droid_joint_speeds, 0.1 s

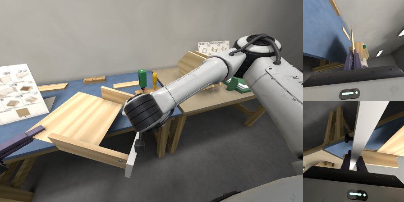R joints 106 23 -102 128 -119 98 137, 460 -99 133, 66 -18 -73, 47 86 21, 19. L joints 65 90 -95 103 26 40 126, 499 313 134, 67 -74 -7, -9 -18 98, 4. Torso joints 289. Base. Camera 152 -26 469, 73 -23 -64, -30 -95 0

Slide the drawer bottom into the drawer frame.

[0.00, -0.01, 0.00, -0.01, 0.00, 0.00, 0.00, 1.00, -0.10, 0.03, -0.10, 0.49, 0.46, -0.30, -0.66, 1.00, 0.000, 0.000, 0.000, 0.00]
